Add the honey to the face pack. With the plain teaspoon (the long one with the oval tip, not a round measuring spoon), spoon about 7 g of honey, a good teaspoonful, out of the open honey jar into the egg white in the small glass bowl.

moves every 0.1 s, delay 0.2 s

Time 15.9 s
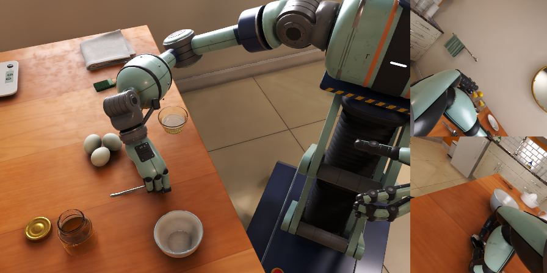C547 R466697391500600500554500416011t517528606i518565607m506543574r490540566e482661486 L558620344404513524525503597096t515512623i521394624m504394625r487393622e652685351

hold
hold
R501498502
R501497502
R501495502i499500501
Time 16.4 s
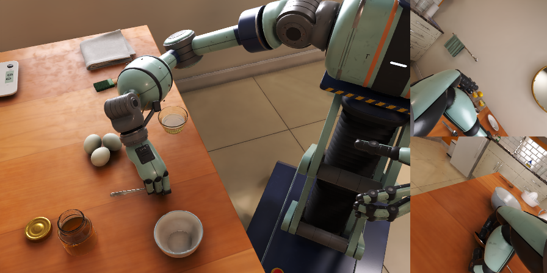C547 R466699391500600500553500415011t517528606i518565607m506543574r490540566e482662486 L558620344404513524525503597096t515512623i521394624m504394625r487393622e652685351

R501492502
R501490502
R499488502i500500499
R492483502
R484480501
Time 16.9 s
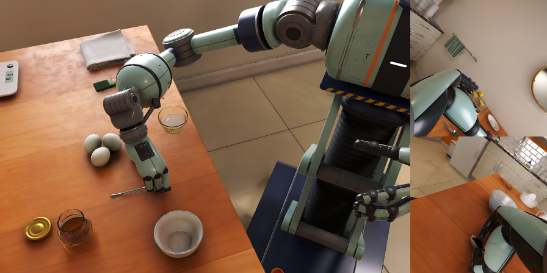C547 R466695391500600500553500415011t517528606i517565608m506543574r490540566e481661486 L558620344404513524525503597096t515512623i521394624m504394625r487393622e652685351

R477480499499500501500e489493479
R471482498499501502500e490495477
R466486498498502504500
R463489498497502505500
R467492499497502504500
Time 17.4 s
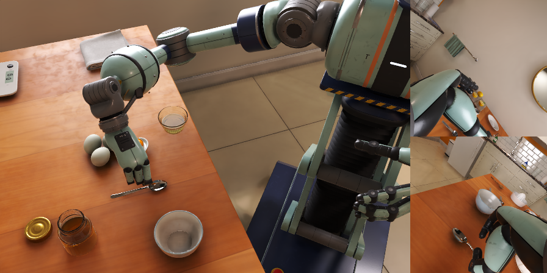C547 R454686390498600499552500415011t517528606i518565607m506543574r490540566e478656481 L558620344404513524525503597096t515512623i521394624m504394625r487393622e652685351

R473493499498502504500
R482495500
R489497501499501502500
R496499502
R500499502
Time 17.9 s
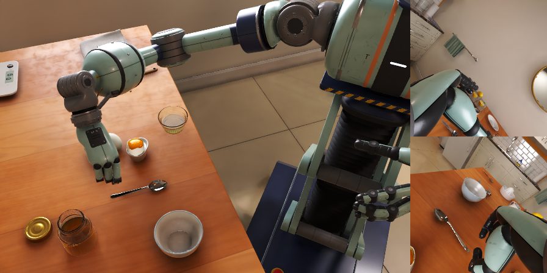C547 R439682388492600496550500413011t517528606i518565607m506543574r490540566e474653475 L558620344404513524525503597096t515512623i521394624m504394625r487393622e652685351

hold
hold
R503502502t500499500i500501500
R506506502500500499500
R510511501501499497500
R514515499502498496500
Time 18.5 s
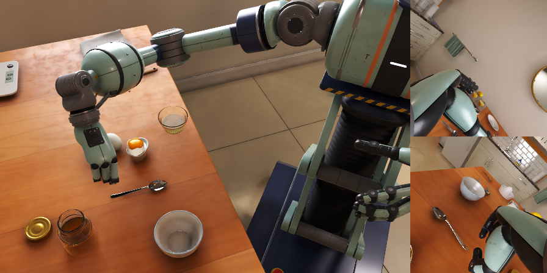C547 R438682388491600495550500413011t517528606i517565607m506543574r490540566e474653475 L558620344404513524525503597096t515512623i521394624m504394625r487393622e652685351

R517520498503497496500
R518523499503497495500
R512521500
R506517501501499498500
R503513502
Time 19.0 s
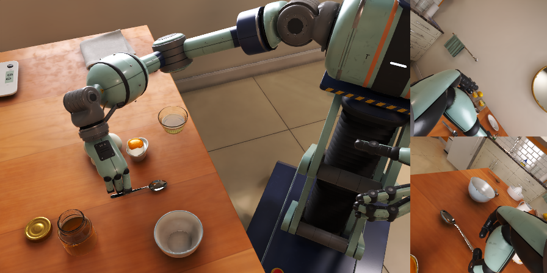C547 R445691386498600499553500415012t517528606i518566607m506543574r490540566e476656474 L558620344404513524525503597096t515512623i521394624m504394625r487393622e652685351

R501510502
R501508502e503510488
R501504502
R501502502
hold
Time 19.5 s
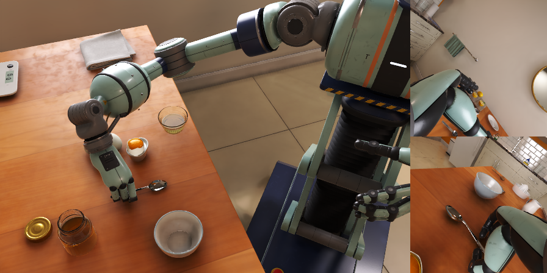C547 R447698386500600500554500416012t517528606i518566607m506543574r490540566e477660473 L558620344404513524525503597096t515512623i521394624m504394625r487393622e652685351

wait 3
R501500502
R501501502
hold
R502501503
R502501503
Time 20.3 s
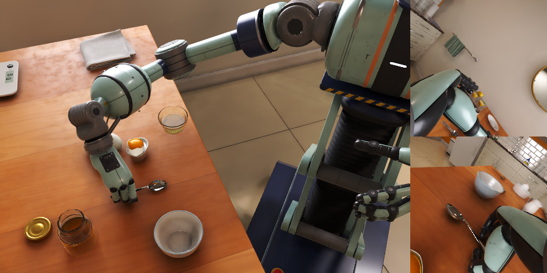C547 R447699386500600500554500416012t517528606i518566607m506543574r490540566e477660472 L558620344404513524525503597096t515512623i521394624m504394625r487393622e652685350

R501501502t500503500i500497500
Rt500505500i500496500
Ri500496500
Ri500496500
Ri500496500
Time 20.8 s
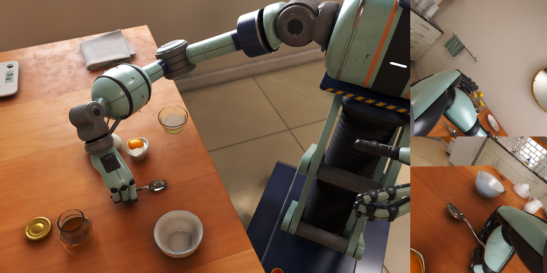C547 R447699386500600500554500416009t517530606i518564607m506543574r490540566e477660473 L558620344404513524525503597096t515512623i521394624m504394625r487393622e652685350

R501501502t500501501i500496501
Rt500502501i500496501
Rt500503500i500496500
Rt500504500i500495500
Ri500495500
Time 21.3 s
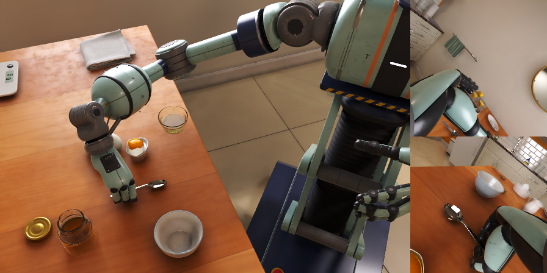C547 R447699386500600500554500416003t517533607i518559608m506543574r490540566e477660472 L558620344404513524525503597096t515512623i521394624m504394625r487393622e652685350

Rt500498500i500500501
Rt500501498i500498498m500500499r500500499
Rt501505497i501495497m500500497r500500497
R501501503t501507496i501494496
Rm500500497r500500497
